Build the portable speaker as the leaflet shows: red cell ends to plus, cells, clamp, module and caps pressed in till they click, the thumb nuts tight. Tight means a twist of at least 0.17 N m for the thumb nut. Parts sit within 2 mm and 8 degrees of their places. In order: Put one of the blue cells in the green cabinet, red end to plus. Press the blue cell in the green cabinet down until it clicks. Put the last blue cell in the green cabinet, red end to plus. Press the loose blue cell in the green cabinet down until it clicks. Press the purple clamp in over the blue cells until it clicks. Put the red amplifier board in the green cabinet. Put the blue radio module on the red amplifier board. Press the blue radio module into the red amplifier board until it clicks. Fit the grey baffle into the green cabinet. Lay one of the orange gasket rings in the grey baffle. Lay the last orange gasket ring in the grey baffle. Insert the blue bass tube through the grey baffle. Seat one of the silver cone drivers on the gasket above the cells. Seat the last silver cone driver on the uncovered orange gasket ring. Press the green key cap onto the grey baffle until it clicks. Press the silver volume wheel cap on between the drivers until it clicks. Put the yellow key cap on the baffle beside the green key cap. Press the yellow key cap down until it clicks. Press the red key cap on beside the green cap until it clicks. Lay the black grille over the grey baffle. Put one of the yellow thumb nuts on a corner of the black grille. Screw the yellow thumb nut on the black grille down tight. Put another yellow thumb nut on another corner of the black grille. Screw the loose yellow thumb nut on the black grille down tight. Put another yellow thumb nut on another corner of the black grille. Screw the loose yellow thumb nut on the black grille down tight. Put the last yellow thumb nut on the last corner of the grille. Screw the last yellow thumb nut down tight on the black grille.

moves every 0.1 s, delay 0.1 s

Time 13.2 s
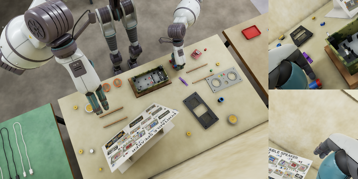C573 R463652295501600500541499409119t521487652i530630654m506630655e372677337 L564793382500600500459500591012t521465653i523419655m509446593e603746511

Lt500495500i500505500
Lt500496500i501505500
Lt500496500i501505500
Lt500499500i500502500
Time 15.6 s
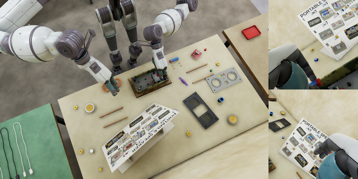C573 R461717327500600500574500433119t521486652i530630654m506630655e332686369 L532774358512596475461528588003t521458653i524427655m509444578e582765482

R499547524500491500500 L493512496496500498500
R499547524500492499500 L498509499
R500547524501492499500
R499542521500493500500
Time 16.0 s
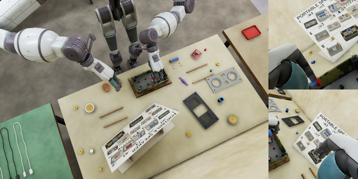C573 R461735336500600500581500441119t521486652i530630654m506630655e328687374 L530777356514595472461531587003t521458653i524427655m509444578e580766483

R499535517500495500500
R499526513500496500500
R500519510
R500510505
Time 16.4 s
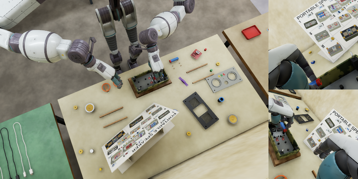C573 R460749343500600499585500448119t521486652i530630654m506630655e325689378 L530777356513595472461531587003t521458653i524427655m509444578e580766483

hold
R500500500
hold
L500501500
L500508500500499500500
L500517500500497501500
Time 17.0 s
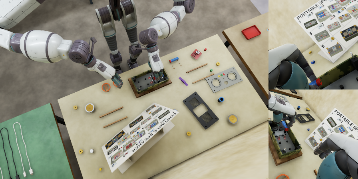C573 R460750343500600499585500448119t521486652i530630654m506630655e325689378 L530778356513595471461532586003t521458653i524427655m509444578e580767484

L499522500500496501500
L499521501500497500500
L500515501e497501504
L500508500499499500500e500499502
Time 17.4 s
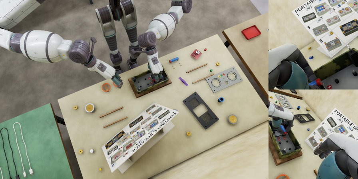C573 R460750343500600499585500448119t521486652i530630654m506630655e325689378 L530786356514595472457531585003t521458653i524427655m509444578e577769486

hold
hold
hold
hold
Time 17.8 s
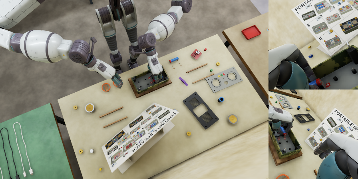C573 R460750343500600499585500448119t521486652i530630654m506630655e326689378 L530787356514595472456532584002t521458653i524426655m509444578e577768487

Lt503490497i502510497
Lt501497499i501503499
Lt500501500i500499500
hold
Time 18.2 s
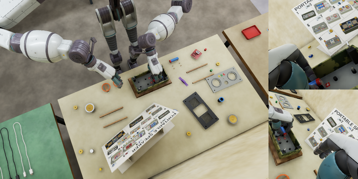C573 R460750343500600499585500448119t521486652i530630654m506630655e325689378 L530787356514595472456532584003t521458653i524424655m509444578e577768487

Lt500502500
Li500501499
Lt500505500i499498499
Lt500507501
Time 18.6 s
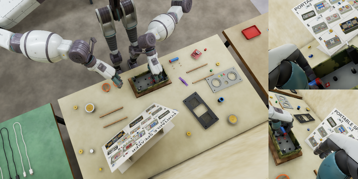C573 R460750343500600499585500448119t521486652i530630654m506630655e325689378 L530787356514595472456532584004t520458652i524423655m509444578e577768487

Lt501508501i500498500
Lt501508501
Lt501508501i500498500
Lt501508502
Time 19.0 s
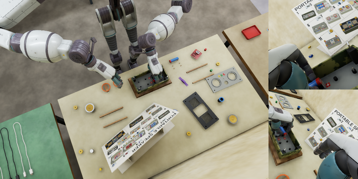C573 R460750343500600499585500448119t521486652i530630654m506630655e325689378 L530787356514595472456532584007t520460652i524422654m509444578e577768487

L499500500t501508502i499498500
L499496500t502502501i499500500m500502514
L500492500501500500500t502495499i500505499m500502512
L504490500504500502500t502489497i501510497m500500505
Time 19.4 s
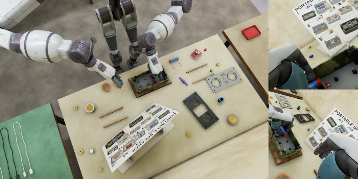C573 R460750343500600499585500448119t521486652i530630654m506630655e325689378 L530786357514595472456531584007t521462653i524422654m509446589e577768486

L509491501508500504500t501490498i501509498m500500496
L511495502510500505500t500505502i499494502m500500503
L510498502510500505500m500501505
L509500501508500504500m500501504
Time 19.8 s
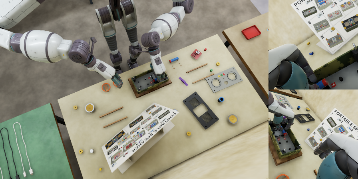C573 R460750343500600499585500448119t521486652i530630654m506630655e325689378 L533784358508598483455519587002t522458652i524425654m509446589e579767483

L506499501506500503500m500499502
L504499501m500499502
hold
hold
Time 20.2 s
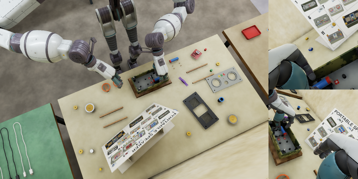C573 R460750343500600499585500448119t521486652i530630654m506630655e325689378 L535783358505599490454511588009t522463654i523421655m509446593e580766481

hold
Lt500495500i501504500
Lt500494500i501505500
Lt500494500i501505500
Lt499494500i500505500
Lt499494500i500505500
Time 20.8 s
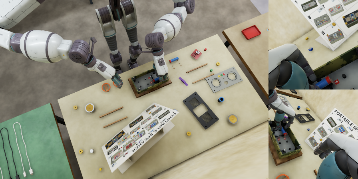C573 R460750343500600499585500448119t521486652i530630654m506630655e325689378 L535783358505599490454511588001t522457654i524426655m509446593e580766481

Lt500494500i500505500
L500501500t501494499i501506500
L500504500t500496499i501506500
L500506500t500494498i501505498m500500499
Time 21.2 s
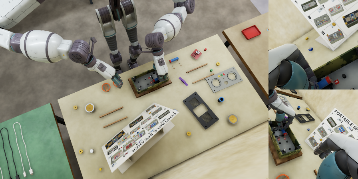C573 R460750343500600499585500448119t521486652i530630654m506630655e325689378 L535784358505599490454511588000t522450653i525432656m509446593e580766481

L500507499t501484495i502515494m500500497
L500507499t502483495i503515494m500501496
L500509499t502488497i502510497m500500496
L501510499501500500500t501493498i501506498m500500497
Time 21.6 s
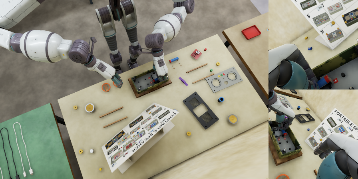C573 R460750343500600499585500448119t521486652i530630654m506630655e325689378 L535785358505599489454512588000t521448653i525433655m509446590e580766482

L501511498t501494498
L501512498
L501512498m500500501
L501512498
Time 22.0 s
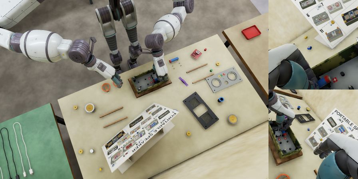C573 R460750343500600499585500448119t521486652i530630654m506630655e326689378 L535786358504599489454511588000t521449653i525434655m509446587e580766482

hold
L502513497
hold
hold
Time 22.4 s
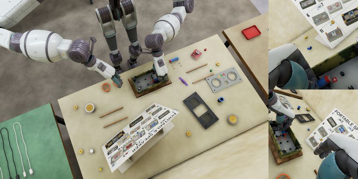C573 R460750344500600499585500448119t521486652i530630654m506630655e326689378 L535786358504599489454512588000t521449653i525435654m509446588e580766483

hold
L499502497501500500500
L497503496
L492504493501500500500
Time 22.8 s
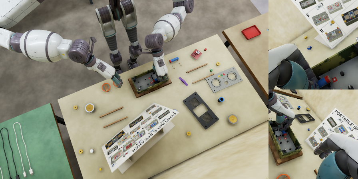C573 R460750343500600500585500448119t521486652i530630654m506630655e326689378 L535786358504599490454511588000t520449653i525434655m509446588e579767482

L487504492
L489504493501500500500
hold
hold
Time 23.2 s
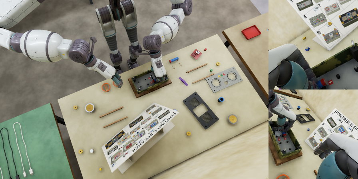C573 R460750343500600499585500448119t521486652i530630654m506630655e326689378 L532786357505599490454511588000t518449653i525434655m509446588e576768479

R501501500501499500500
hold
hold
L499504498
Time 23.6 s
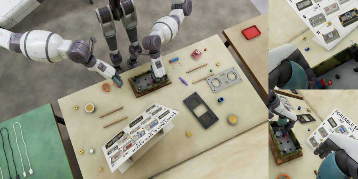C573 R460750343500600500586500449119t521486652i530630654m506630655e325689378 L531786356505599491454510588000t518449653i525434655m509446588e576768479

L499507498
R500500499 L499509498
L499511498
L499513498
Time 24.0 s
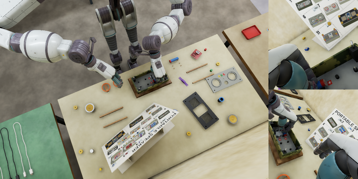C573 R460750344500600500586500449119t521486652i530630654m506630655e325689378 L531787356505599490454511588000t518449653i525434654m509446588e576768479

L500514497
L500515497
hold
hold
L500515497
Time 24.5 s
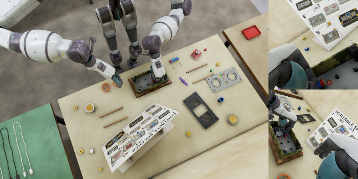C573 R460750344500600500586500449119t521486652i530630654m506630655e326689378 L531787356505599490454511588000t517449653i525434654m509446588e576768479

hold
hold
L500501497t505494499i501503499
L500498497t504500500i500498500m500500502
L500485497t503507500i499494500m500500504
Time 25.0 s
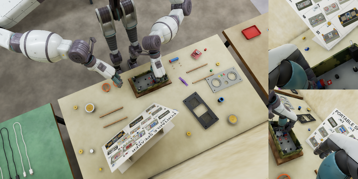C573 R460750344500600500586500448119t521486652i530630654m506630655e325689378 L531786356505599491454510588000t519449653i525434655m509446589e576768479

L502470501t503509500i499492501
L511466515e515490500
L522473529501501500500
L531488538503501501500
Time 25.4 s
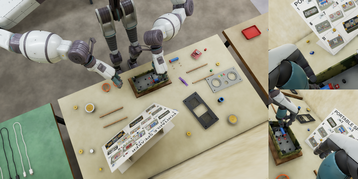C573 R460750343500600500586500448119t521486652i530630654m506630655e325689378 L536774362505599491455510589002t521458653i524426655m509446592e582765480

L534502541504502502500
L534509543504502501500
L534510543504502501500e533470555
L533510542504502501500e535464555
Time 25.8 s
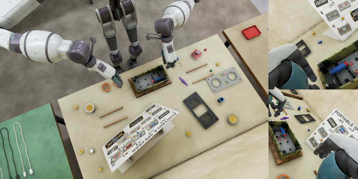C573 R460750343500600500586500449119t521486652i530630654m506630655e325689378 L548775378503600495457506590002t522458653i524426655m509446592e591759496

L533511541503502502500
L529513537503502502500
R500501500 L523512530503501501500
L514515518
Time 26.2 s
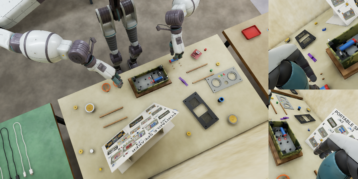C573 R460750343500600500586500449119t521486652i530630654m506630655e325689378 L561779395500600499460501591002t522458653i524426655m509446592e604742520

L507516508502501500500
L502510502
L501504501
hold
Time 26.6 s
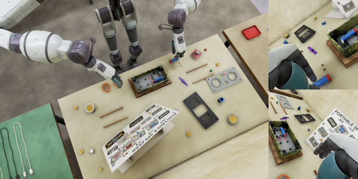C573 R460750343500600500586500448119t521486652i530630654m506630655e325689378 L563784399500600501461499592002t522458653i524426655m509446592e606737526

hold
L496502494499499500500i500499500
L491504488t500504500i499496500
L490509485t500507500i499492500
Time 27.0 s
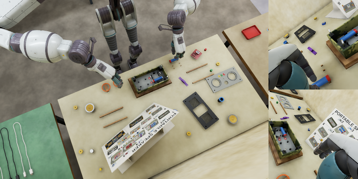C573 R460750343500600500586500449119t521486652i530630654m506630655e325689378 L562785397500600500460500592002t522458653i524426655m509446592e605738525

L491512487499500500500t500507500
L494516492
L498518498
L500513500
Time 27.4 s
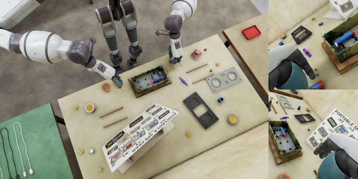C573 R460750343500600500586500449119t521486652i530630654m506630655e325689378 L559791392500600499460501591013t522466653i523418655m509446592e600746521

L500507500
Le502498499
hold
Li500500499
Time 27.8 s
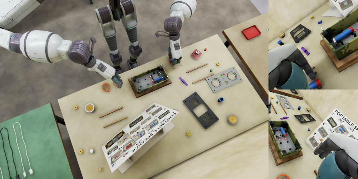C573 R460750343500600500586500448119t521486652i530630654m506630655e325689378 L559793392500600499460501591013t522466653i523419655m509446592e600745522

hold
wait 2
Lt500496500i500502501
Lt500495500i500503501
Lt500495500i500504500
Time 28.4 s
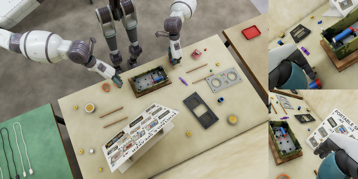C573 R460750343500600500586500449119t521486652i530630654m506630655e325689378 L559793392500600499460501591012t522464653i523419655m509446592e600745522

Lt500495500i501507500
Lt500496500i501506500
Lt500496500i501506500
Lt500499499i500503499
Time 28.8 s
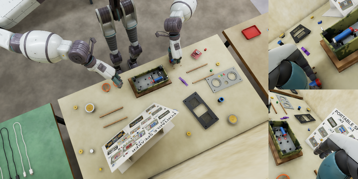C573 R460750343500600500586500448119t521486652i530630654m506630655e325689378 L559793392500600499460501591004t522460654i524424656m509446592e600745522

Lt500495498i501507498m500500499
Lt501489497i502512496m500500496
Lt501485496i502515495
Lm500500496
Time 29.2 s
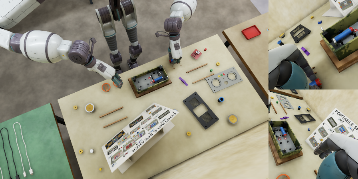C573 R460750343500600500586500448119t521486652i530630654m506630655e325689378 L559793392500600499460501591002t522458653i524426655m509446590e600745522

L500497500m500500496
L500491500m500500496
L500481500m500500496
L500470500
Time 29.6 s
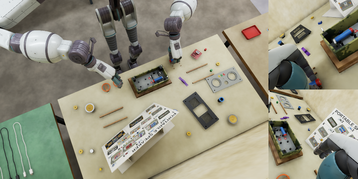C573 R460750343500600500586500449119t521486652i530630654m506630655e325689378 L559791392500600499460501591002t521458653i524426655m509446585e600745521

L494462494m500500496
L485461486501500500500
L475467478503500501500
L467477470505500502500t502486496m500499498e481529437
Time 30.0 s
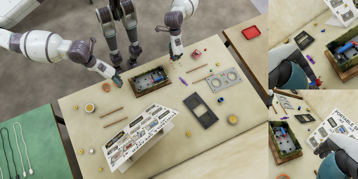C573 R460750343500600500586500448119t521486652i530630654m506630655e325689378 L557777390500600499460501591002t521458653i524426655m509446581e601746514

L462486465506500502500e475528430
L461490464506500502500
L461492465506500502500
L461495466507500503500
